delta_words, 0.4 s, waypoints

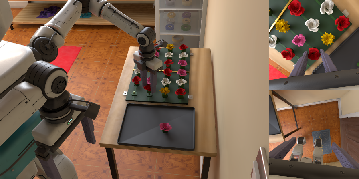R -192 589 421, 0 100 0, -44 0 -90, 128. L 3 834 963, 0 100 0, 66 0 -75, 45. Base. Camera 889, -5 66 75, 100 7 0

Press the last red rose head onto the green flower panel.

L down 14 tipaway 0 close 15 B500500500
